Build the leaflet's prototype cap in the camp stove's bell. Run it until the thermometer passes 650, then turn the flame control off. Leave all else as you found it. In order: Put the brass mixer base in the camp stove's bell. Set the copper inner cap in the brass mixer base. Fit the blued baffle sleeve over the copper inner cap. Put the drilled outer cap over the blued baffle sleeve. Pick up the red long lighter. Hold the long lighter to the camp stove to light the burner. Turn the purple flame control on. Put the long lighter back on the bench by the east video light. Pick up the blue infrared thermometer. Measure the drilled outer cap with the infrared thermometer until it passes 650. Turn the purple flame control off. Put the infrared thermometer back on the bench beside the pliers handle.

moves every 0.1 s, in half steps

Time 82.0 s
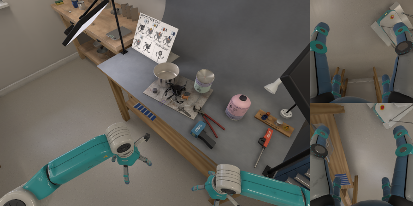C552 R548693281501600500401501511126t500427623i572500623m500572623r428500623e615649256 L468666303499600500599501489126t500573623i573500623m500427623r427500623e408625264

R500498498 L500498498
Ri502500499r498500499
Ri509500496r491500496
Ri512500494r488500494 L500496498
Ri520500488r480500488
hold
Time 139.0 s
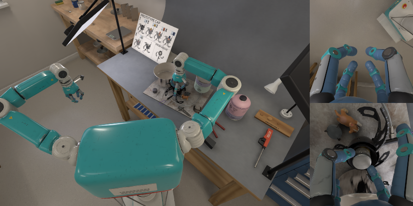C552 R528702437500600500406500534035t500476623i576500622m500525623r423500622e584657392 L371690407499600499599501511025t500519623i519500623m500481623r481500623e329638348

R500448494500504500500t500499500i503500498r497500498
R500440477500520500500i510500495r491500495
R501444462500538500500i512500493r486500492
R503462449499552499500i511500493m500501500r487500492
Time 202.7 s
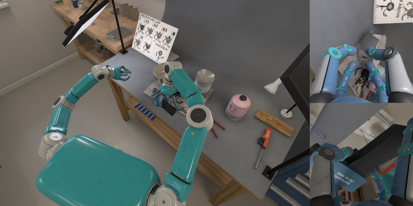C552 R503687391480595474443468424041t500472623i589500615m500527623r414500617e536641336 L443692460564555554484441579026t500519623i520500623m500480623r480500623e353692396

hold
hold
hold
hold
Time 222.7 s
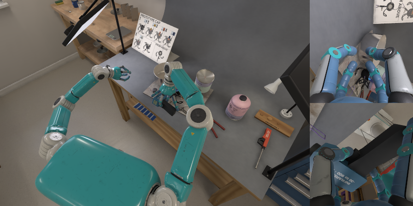C552 R503687391480595474443468424041t500472623i589500615m500527623r416500618e536641336 L443692460564555554484441579026t500519623i520500623m500480623r480500623e353692396

hold
hold
hold
hold
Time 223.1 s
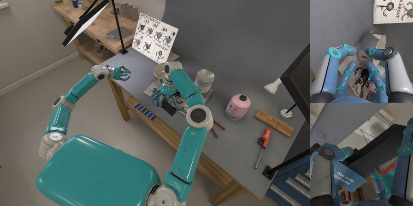C552 R503687391480595474443468424041t500472623i589500615m500527623r416500618e536641336 L443692460564555554484441579026t500519623i520500623m500480623r480500623e353692396

hold
hold
hold
hold
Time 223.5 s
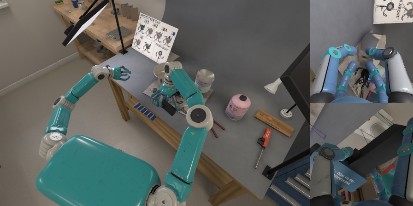C552 R503687391480595474443468424041t500472623i589500615m500527623r416500618e536641336 L443692460564555554484441579026t500519623i520500623m500480623r480500623e353692396

hold
hold
hold
hold
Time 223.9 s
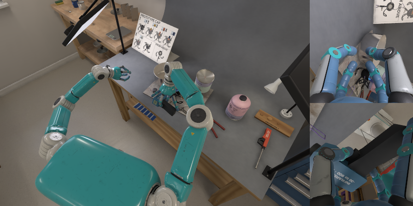C552 R503687391480595474443468424041t500472623i589500615m500527623r416500618e536641336 L443692460564555554484441579026t500519623i520500623m500480623r480500623e353692396

hold
hold
hold
hold
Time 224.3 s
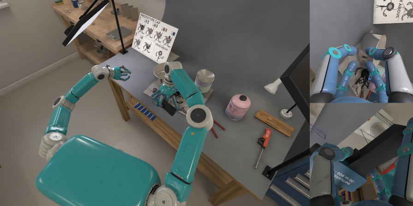C552 R503687391480595474443468424041t500472623i589500615m500527623r416500618e536641336 L443692460564555554484441579026t500519623i520500623m500480623r480500623e353692396

hold
hold
hold
hold
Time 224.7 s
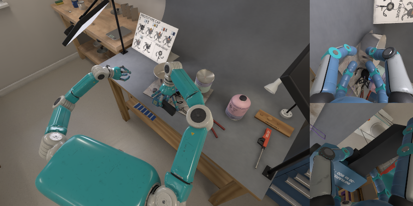C552 R503687391480595474443468424041t500472623i589500615m500527623r416500618e536641336 L443692460564555554484441579026t500519623i520500623m500480623r480500623e353692396

hold
hold
hold
hold
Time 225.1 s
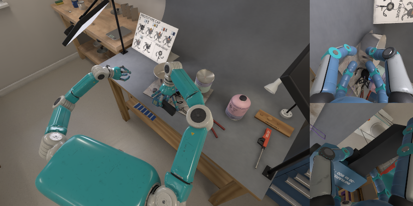C552 R503687391480595474443468424041t500472623i589500615m500527623r416500618e536641336 L443692460564555554484441579026t500519623i520500623m500480623r480500623e353692396

hold
hold
hold
hold
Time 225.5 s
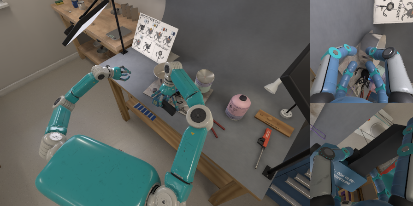C552 R503687391480595474443468424041t500472623i589500615m500527623r416500618e536641336 L443692460564555554484441579026t500519623i520500623m500480623r480500623e353692396

hold
hold
hold
hold
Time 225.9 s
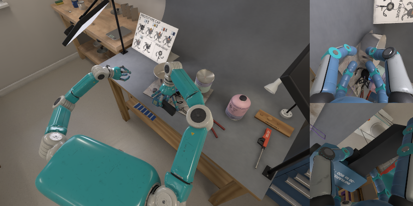C552 R503687391480595474443468424041t500472623i589500615m500527623r416500618e536641336 L443692460564555554484441579026t500519623i520500623m500480623r480500623e353692396

hold
hold
hold
hold
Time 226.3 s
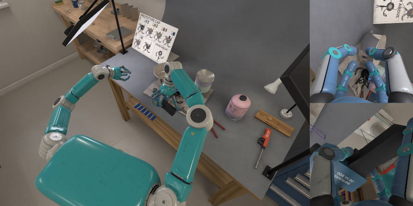C552 R503687391480595474443468424041t500472623i589500615m500527623r416500618e536641336 L443692460564555554484441579026t500519623i520500623m500480623r480500623e353692396

hold
hold
hold
hold
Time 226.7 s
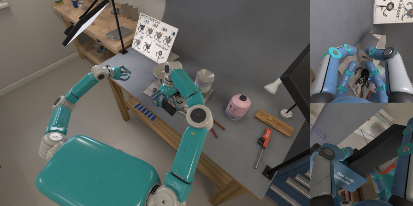C552 R503687391480595474443468424041t500472623i589500615m500527623r416500618e536641336 L443692460564555554484441579026t500519623i520500623m500480623r480500623e353692396

hold
hold
hold
hold
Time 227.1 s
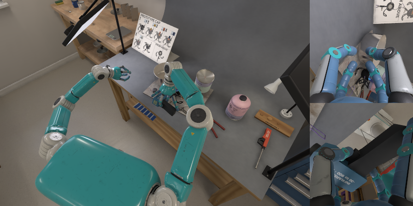C552 R503687391480595474443468424041t500472623i589500615m500527623r416500618e536641336 L443692460564555554484441579026t500519623i520500623m500480623r480500623e353692396

hold
hold
hold
hold
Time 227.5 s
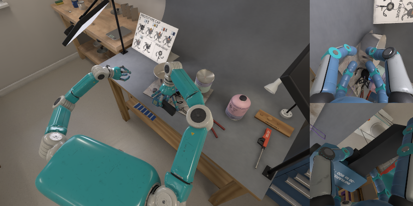C552 R503687391480595474443468424041t500472623i589500615m500527623r416500618e536641336 L443692460564555554484441579026t500519623i520500623m500480623r480500623e353692396

hold
hold
hold
hold
